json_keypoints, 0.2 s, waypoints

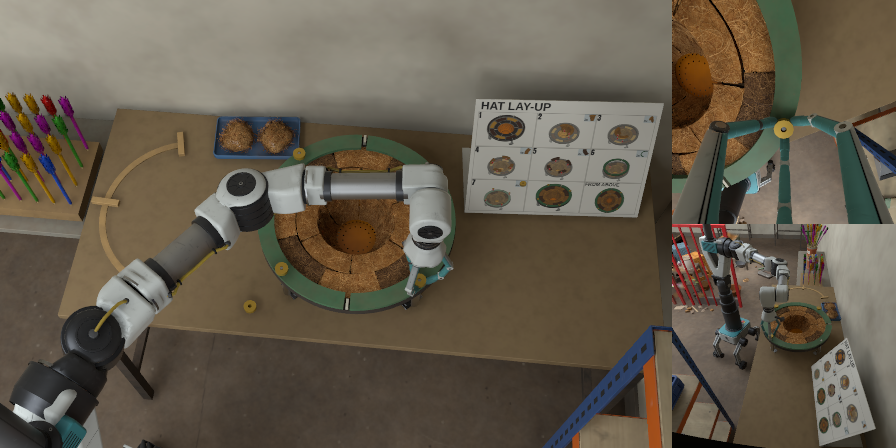R -389 -694 138, 0 1 -100, -84 54 0, 23, tips 0 -18 199, 16 8 199, -15 10 199. Base. Camera -591 15 1748, 23 -41 -88, -89 -46 -2
{"arm": {"points": [-389.2, -695.1, 258.3, -371.2, -706.0, 138.2, -407.4, -682.7, 138.3], "thumb": [0.0, -18.1, 199.2], "index": [16.0, 8.1, 199.2], "middle": [-14.7, 9.9, 199.3]}, "base": [0.0, 0.0, 0.000]}

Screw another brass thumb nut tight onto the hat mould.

{"arm": {"points": [-388.9, -693.9, 259.5, -383.7, -706.5, 139.4, -393.0, -679.7, 139.6], "thumb": [0.0, -4.9, 195.4], "index": [-2.0, -0.7, 193.2], "middle": [-0.2, -4.4, 192.5]}, "base": [-0.1, 0.1, 0.000]}
